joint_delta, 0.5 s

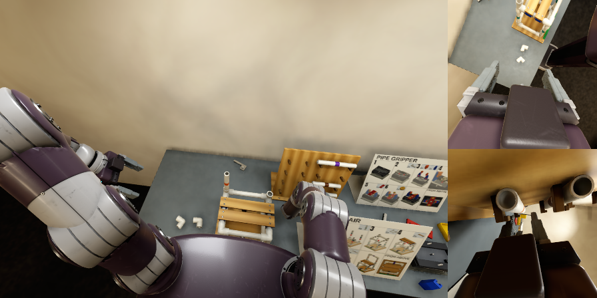R joints 12 100 26 51 50 -80 -107, 473 -452 96, 46 -88 -14, 28 0 96, 36. L joints 55 11 15 116 -153 -61 32, 278 343 441, 13 -49 -86, -97 -26 0, 94. Torso joints 879. Base. Camera 18 10 989, 62 8 -78, 13 -99 0

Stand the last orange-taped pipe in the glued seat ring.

R519497504504443512508500 B500500500
